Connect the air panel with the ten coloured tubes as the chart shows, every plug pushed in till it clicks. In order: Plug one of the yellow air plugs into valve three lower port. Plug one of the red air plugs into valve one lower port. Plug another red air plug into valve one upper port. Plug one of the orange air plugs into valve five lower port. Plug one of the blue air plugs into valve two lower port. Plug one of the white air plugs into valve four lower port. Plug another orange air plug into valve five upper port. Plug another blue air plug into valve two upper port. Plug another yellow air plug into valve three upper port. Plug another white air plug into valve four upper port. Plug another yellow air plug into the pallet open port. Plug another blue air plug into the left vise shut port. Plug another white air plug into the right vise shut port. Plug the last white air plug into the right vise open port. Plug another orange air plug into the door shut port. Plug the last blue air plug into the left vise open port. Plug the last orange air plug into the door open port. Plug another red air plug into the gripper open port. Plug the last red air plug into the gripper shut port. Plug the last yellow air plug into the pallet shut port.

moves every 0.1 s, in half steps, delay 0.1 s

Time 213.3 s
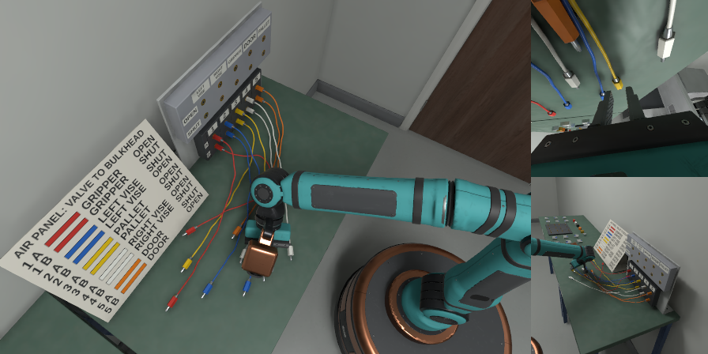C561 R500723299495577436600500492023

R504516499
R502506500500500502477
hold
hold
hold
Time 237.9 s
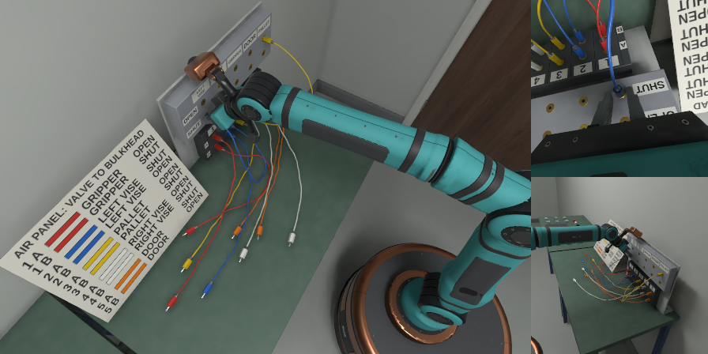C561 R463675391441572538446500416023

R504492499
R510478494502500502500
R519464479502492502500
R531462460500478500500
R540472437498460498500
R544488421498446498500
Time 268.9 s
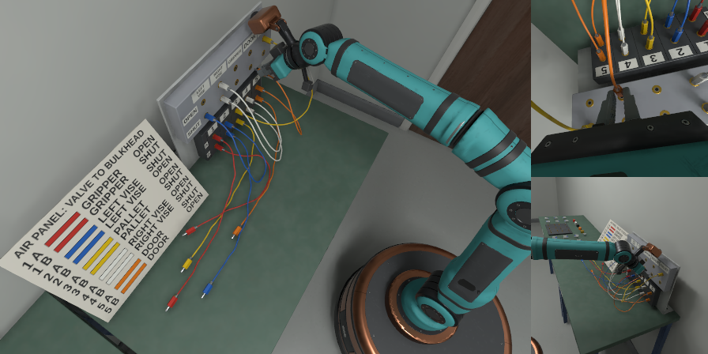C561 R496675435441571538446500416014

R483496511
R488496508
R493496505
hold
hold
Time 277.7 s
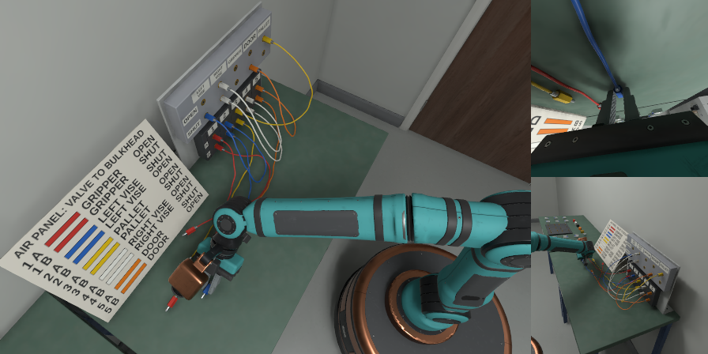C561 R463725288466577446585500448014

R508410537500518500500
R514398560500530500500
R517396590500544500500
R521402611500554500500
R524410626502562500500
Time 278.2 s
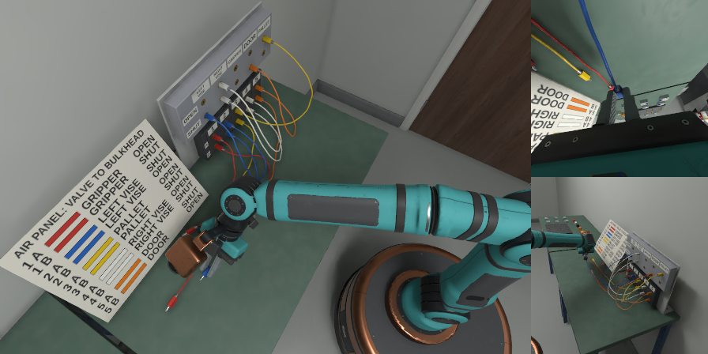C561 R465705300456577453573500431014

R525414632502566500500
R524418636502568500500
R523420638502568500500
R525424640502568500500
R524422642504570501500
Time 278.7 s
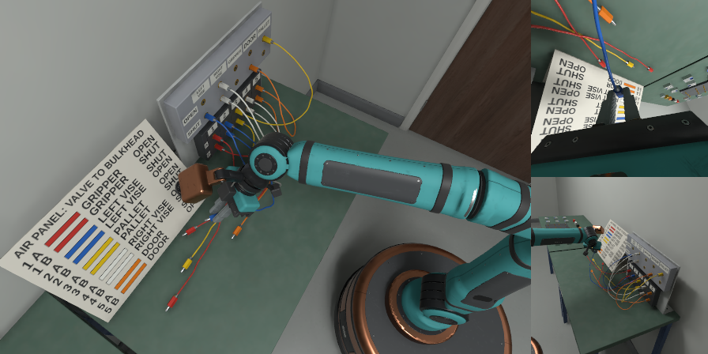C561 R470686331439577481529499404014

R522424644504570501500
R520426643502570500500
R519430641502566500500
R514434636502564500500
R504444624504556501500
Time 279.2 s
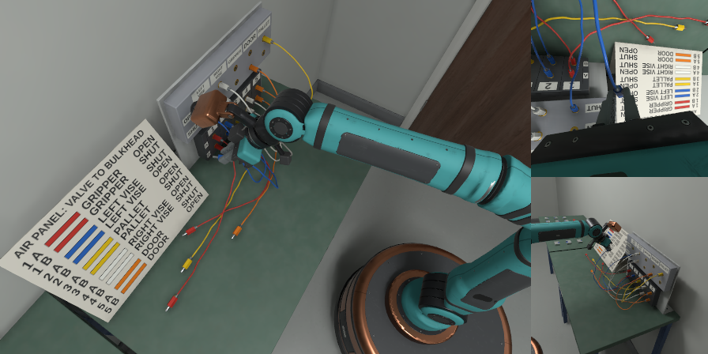C561 R475670363438577514476499403014

R493456609504548501500
R483470588504534501500
R475482568502524500500
R474492545
R478498528
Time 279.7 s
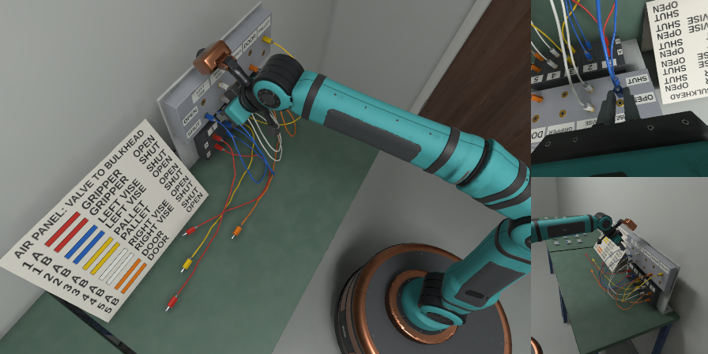C561 R471662384445577533448500415014

R487498512502502500500
hold
hold
hold
hold
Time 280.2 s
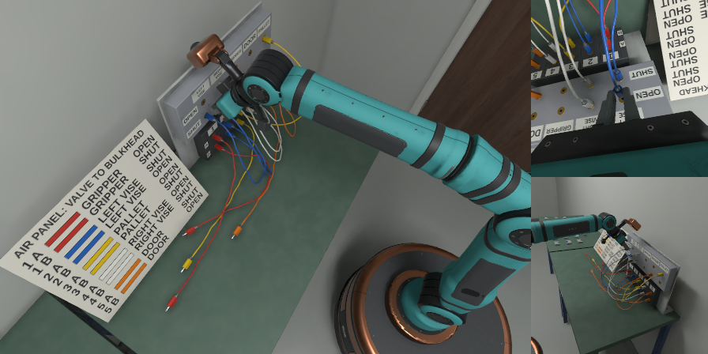C561 R469662387446576535447500415014

R492498507498500498500
R483498513
R478498516498502498500
R481498512
R489496506
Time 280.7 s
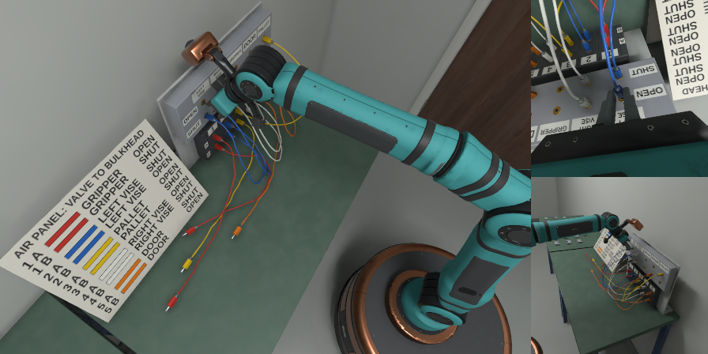C561 R465662389447578534446500416014

R495496505500500502500
R497498503
hold
hold
R495498505
R490498508
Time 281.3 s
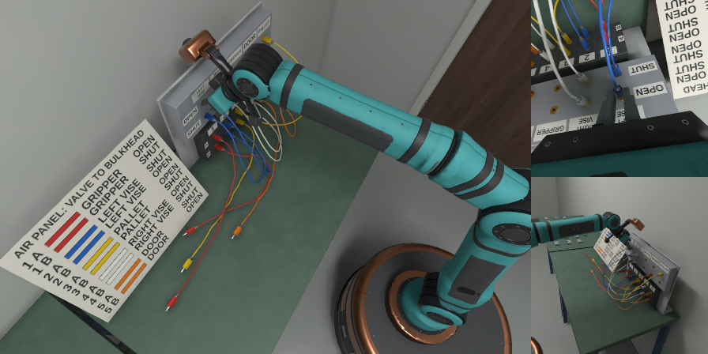C561 R464662390447578534446500416014

R485498511
R485498511
R483498513
R483498511
hold
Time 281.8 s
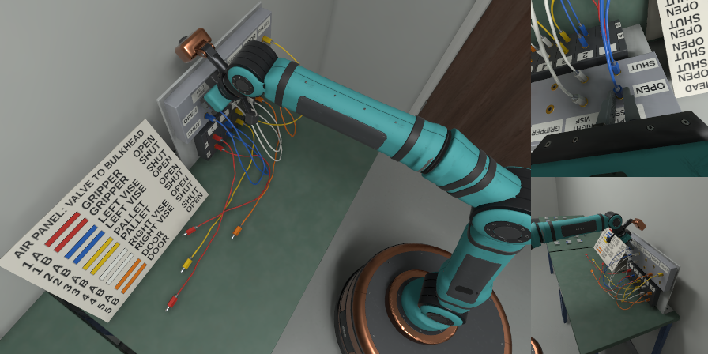C561 R462662391448579533446500416014

hold
R493498505
R500498502
hold
R500498502
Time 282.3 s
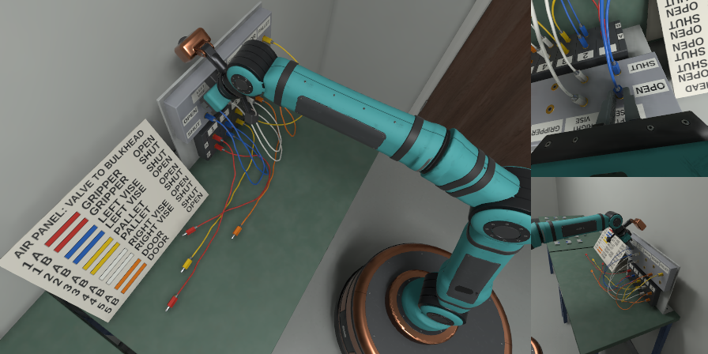C561 R462662391447578533446500416014

R500498502
hold
hold
R502496498500500500500
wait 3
R504496499500500500510
R504496499500500500509
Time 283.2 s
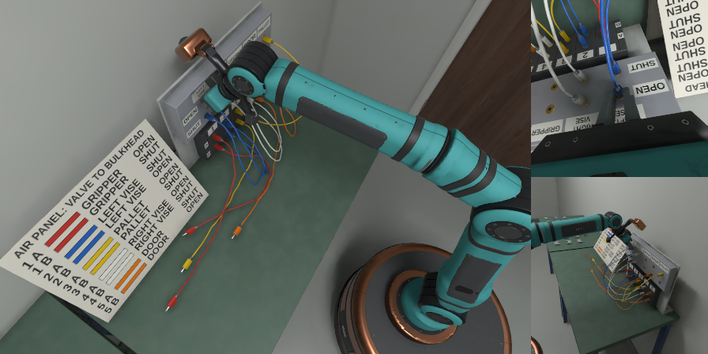C561 R462662391447578534446500416020

hold
R502498500
R504492499
R509478496502500502500
R520466484502492502500
R533462462500478500500
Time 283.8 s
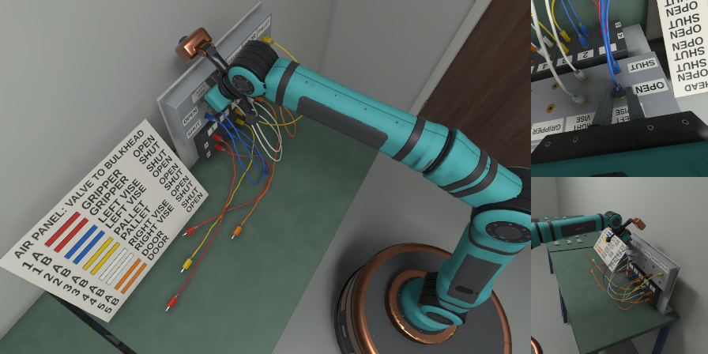C561 R463660390447578534446500416023

R542472439498460498500
R548492420499444496500
R548512412501434496500
R545536407500428498500
R540556408498426498500
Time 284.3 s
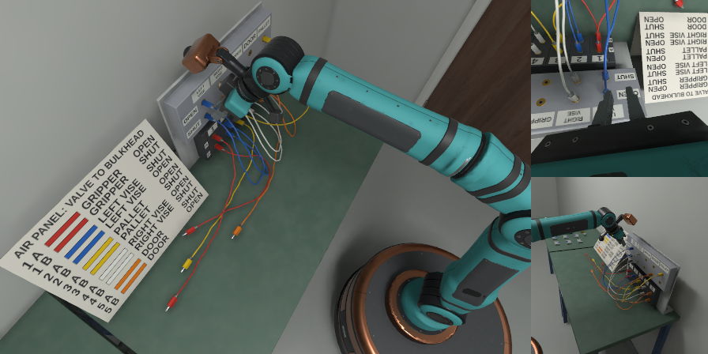C561 R472658375440579513481502402023

R536576410498426498500
R534590411498428498500
R533602413498428500500
R533610415496428499500
R530620418496426501500
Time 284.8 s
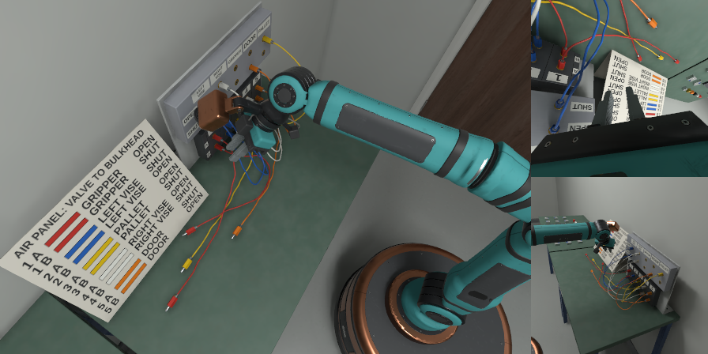C561 R480677355443580479537502407023

R527624422496428501500
R522622427493434503500
R515610432494444501500
R505590438494458501500
R497568446496472499500
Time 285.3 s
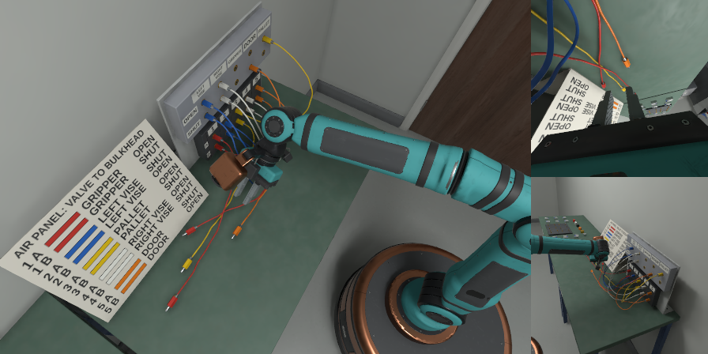C561 R485704338460578451578501437023

R492544459498484500500
R492524472
R495510485
hold
hold
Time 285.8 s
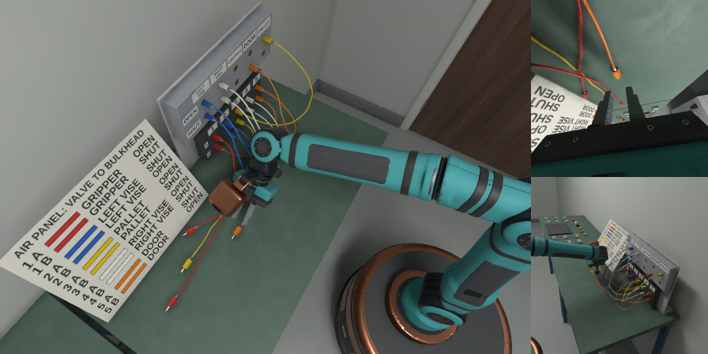C561 R483712330465577447584500445023

hold
R497516495498498500500
R492534488498496500500
R491550484
R493550486500496502500
R498542491
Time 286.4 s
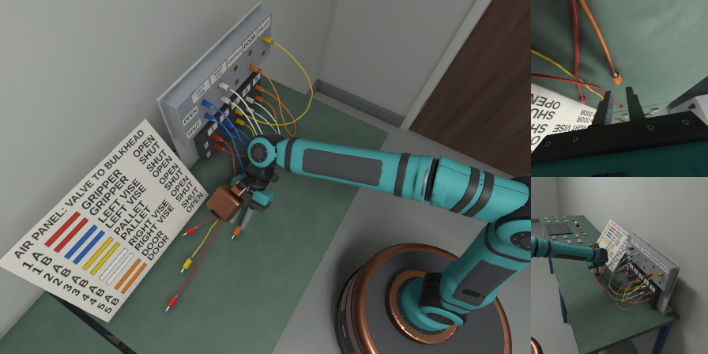C561 R481719328466577446585499447023

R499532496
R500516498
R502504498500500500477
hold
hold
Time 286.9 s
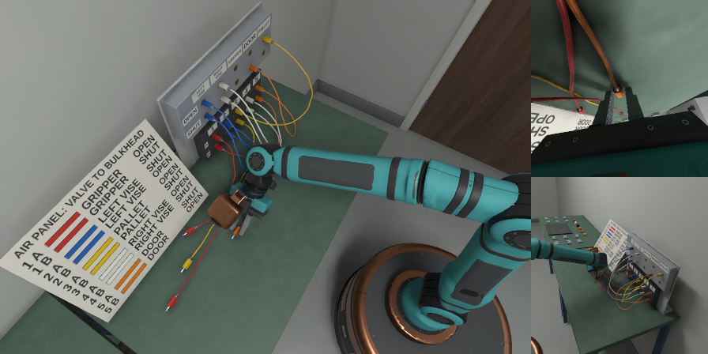C561 R481725327466576445585500447015

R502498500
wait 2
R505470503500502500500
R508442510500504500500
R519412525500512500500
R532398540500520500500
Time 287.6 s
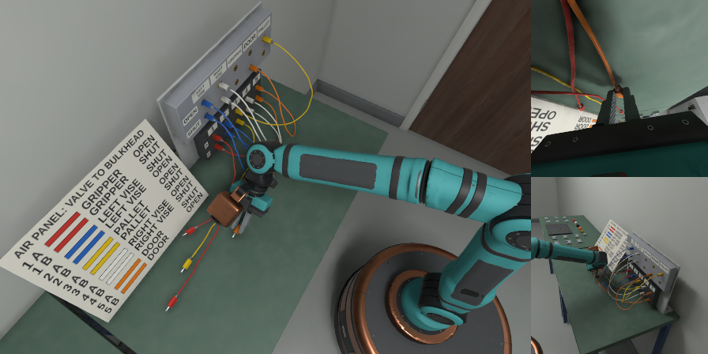C561 R481719329465577446584500446014

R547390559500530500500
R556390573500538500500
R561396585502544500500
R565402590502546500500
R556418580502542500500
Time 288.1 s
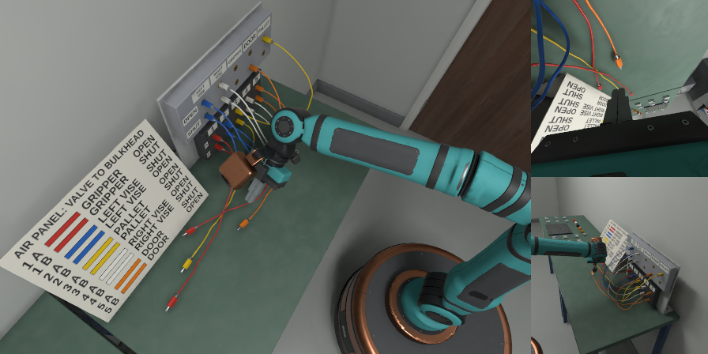C561 R493695344452577457567499425000

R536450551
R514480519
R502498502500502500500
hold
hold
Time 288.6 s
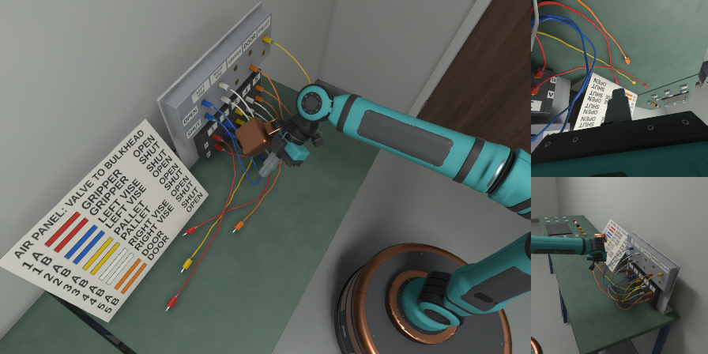C561 R498687352446577464555499416000

hold
hold
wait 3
R497502477502494498523
R492510453505488497500
R485536427507482497500
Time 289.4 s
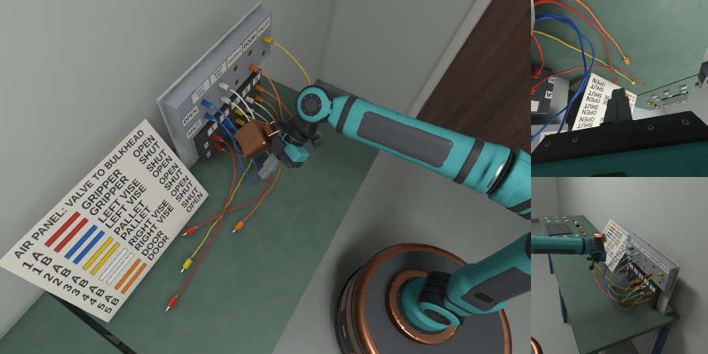C561 R497688349448577464557500418021

R479562418507476497500
R469584436502470498500
R461592465498466502500
R456584486493472503500
R457568489493480503500
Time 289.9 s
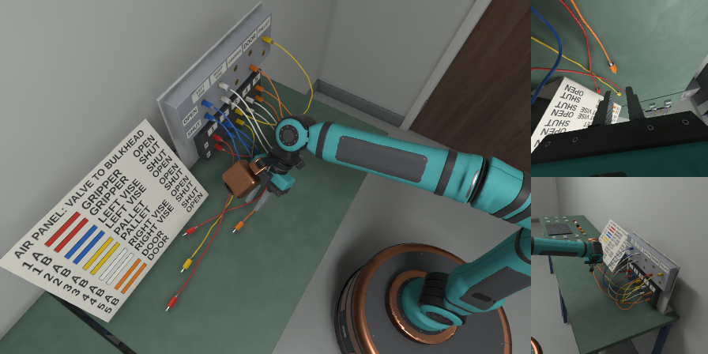C561 R490706337457578454574501433023

R467544483
R478526481498496502500
R488510487
hold
R500498500
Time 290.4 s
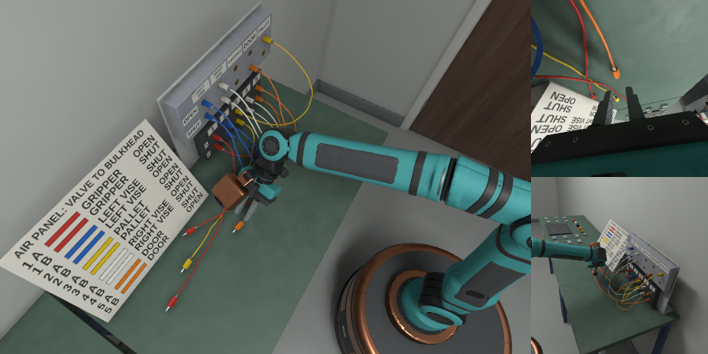C561 R484712334459577451577500436023

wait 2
R497516495
R492534490
R488550487498500500500
R490550490
R493542492
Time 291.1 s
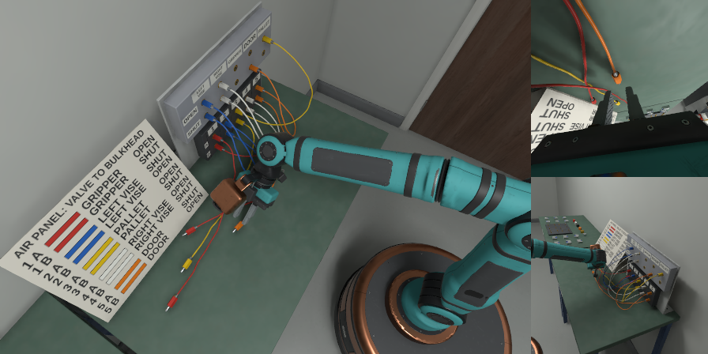C561 R482719332459577450577500436023

R499532496
R500516498
R502506500500500500477
hold
hold
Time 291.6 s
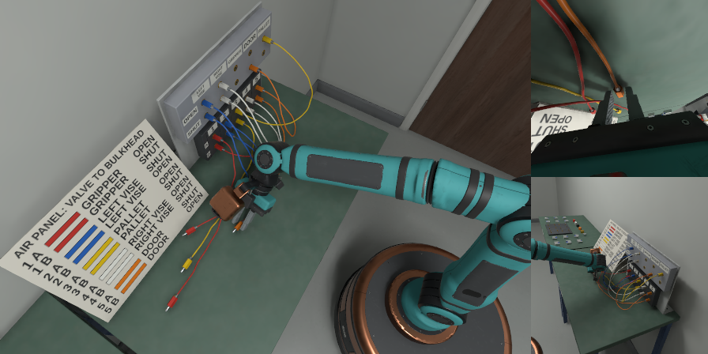C561 R482725332459576450577499436015

hold
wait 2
R505472503
R509444508502504500500
R521412519502512500500
R530396531502520500500
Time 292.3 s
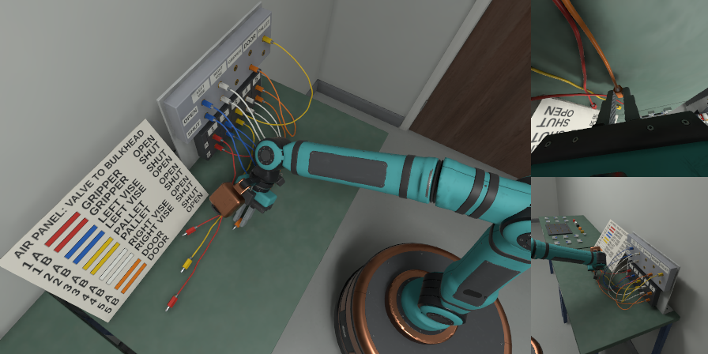C561 R483717333458577452575500434014

R545386549500528500500
R554386563502534500500
R560390574502540500500
R562396581502544500500
R563400587502546500500
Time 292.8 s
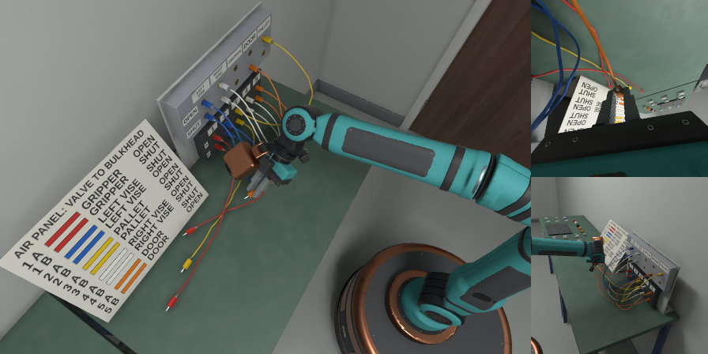C561 R494692348446577465554500416014

R562404593502546500500
R560408601502548500500
R554412608500550500500
R548420617500552500500
R540428625502552498500
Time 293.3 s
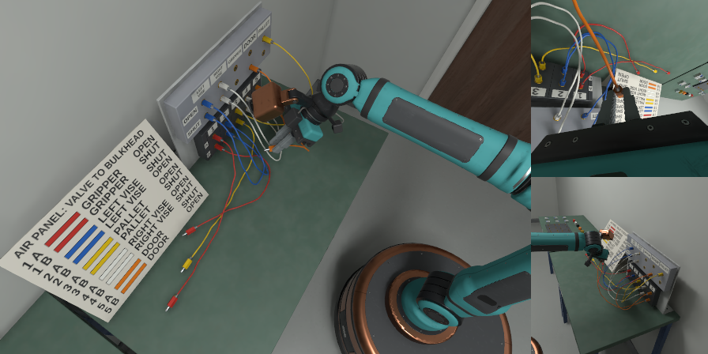C561 R507671371437577487519499402014

R530438633502554500500
R519448641502554500500
R503462646502556500500
R493476648502554500500
R479488643502550500500
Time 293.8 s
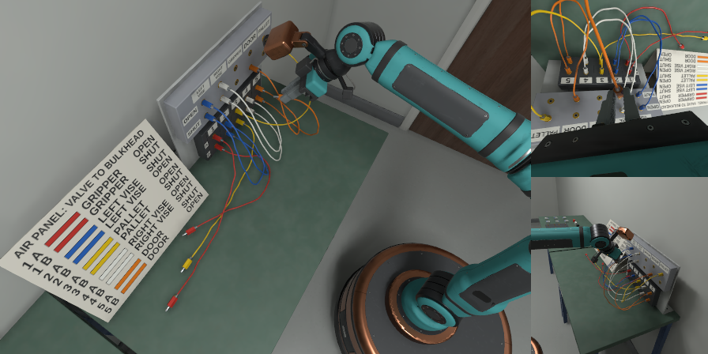C561 R511661403438577514477499403014

R471494633502546502500
R463500615502538500500
R461504596504530501500
R460508573504520501500
R461508555502514500500
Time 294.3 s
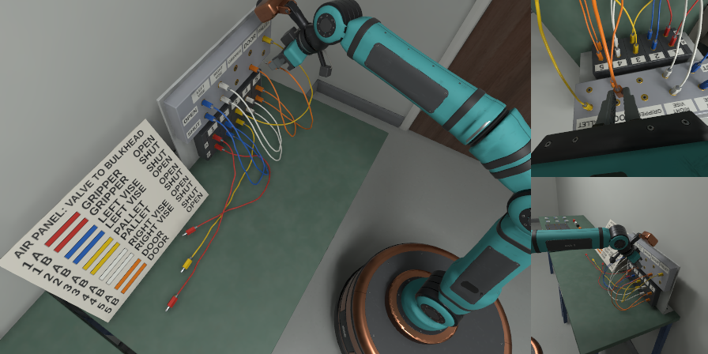C561 R503661429444577531451499413014

R468506536
R475504521
R488500510
R495498503
hold
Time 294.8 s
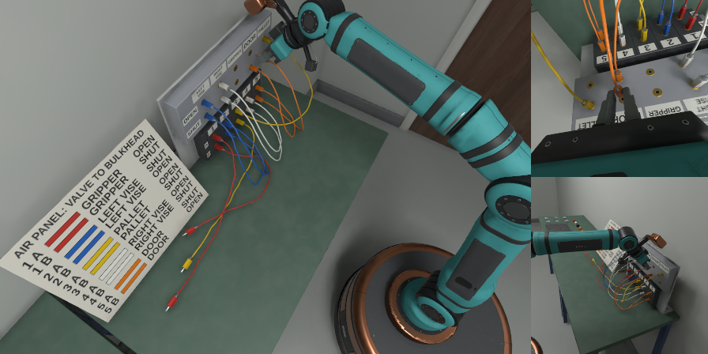C561 R498662434445577533448500415014

hold
hold
hold
R501498496
R499498494
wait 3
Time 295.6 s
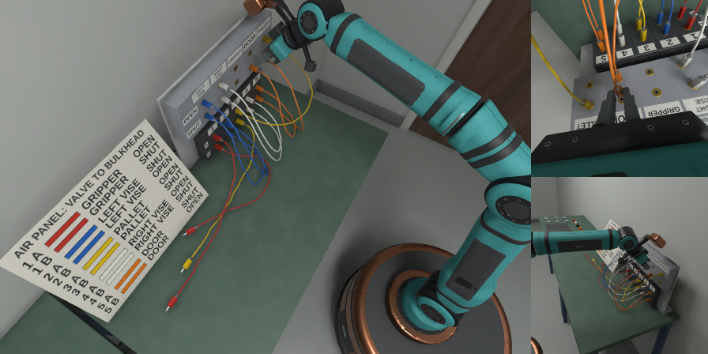C561 R498662434445577533448500415014

R493496505502502500500
R483496511
R479496514
R481498512
R488498508
R493496503
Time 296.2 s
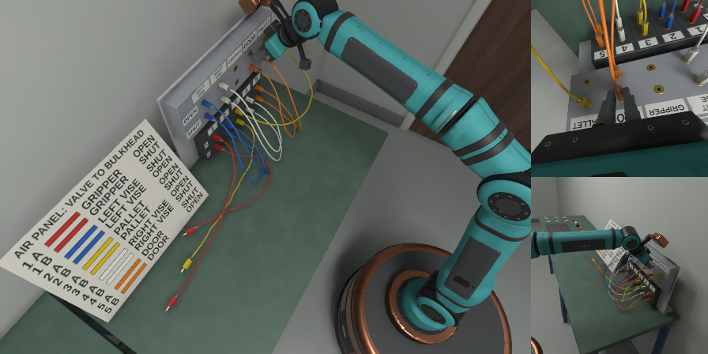C561 R494662436445576534447500415014

hold
hold
hold
R495498503
R489498506
R484498509
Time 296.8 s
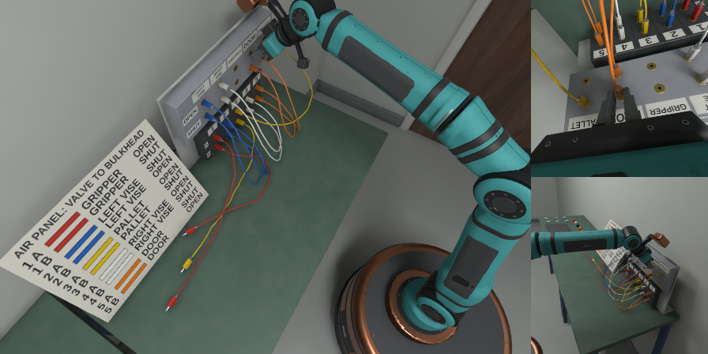C561 R493662437446577534447500415014

R484498509
R483498511
R483498511
R488498508
R489498506
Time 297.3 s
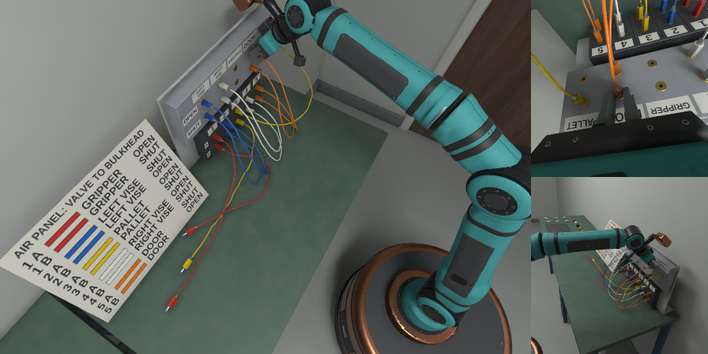C561 R492662438446578533447500415014

R493498503
R500498500
R500498498
hold
hold
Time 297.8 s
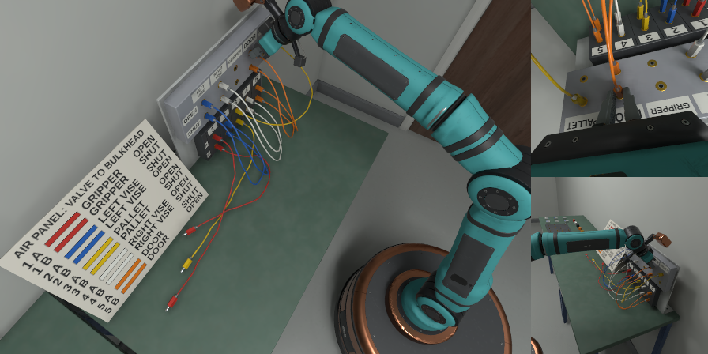C561 R492662438446577534447500415014

R503496497500500500500
hold
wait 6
R503496497500500500510
R503496497500500500509
hold
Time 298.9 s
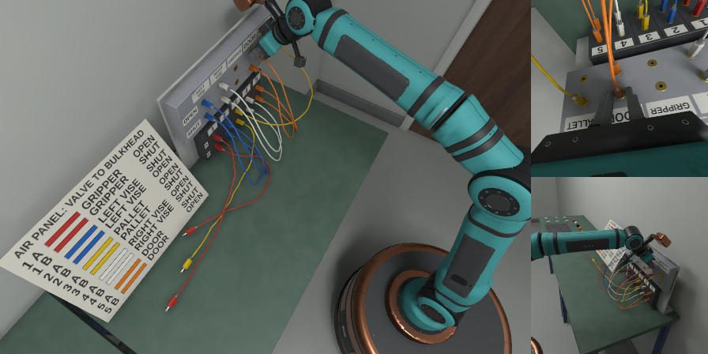C561 R492662438445577534447500415023

R505488497
R510474492
R511464468502494502500
R508466432502484502500
R499476393500474500500
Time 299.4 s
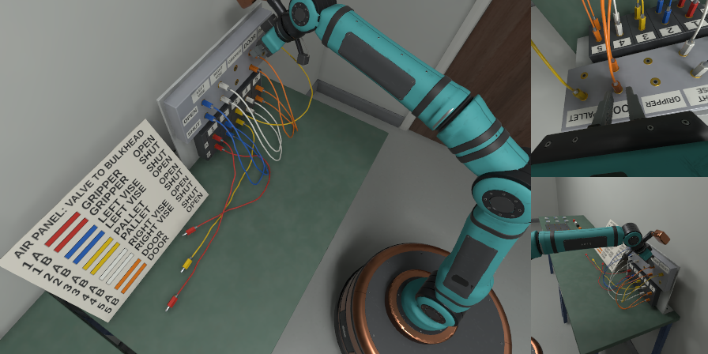C561 R493657433444576532450500413023

R488486364500464498500
R480500348500458498500
R477510344500456500500
R473518343498456500500
R470526346498456500500
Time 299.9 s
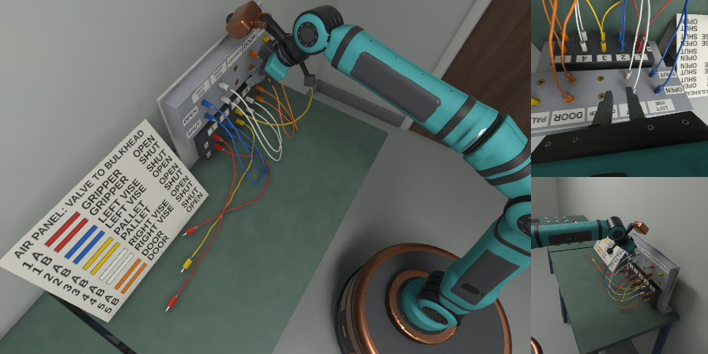C561 R489658400437576515479502402023

R465534347498456500500
R465540349498456500500
R460546352498456500500
R458550356498456500500
R455554359498456502500
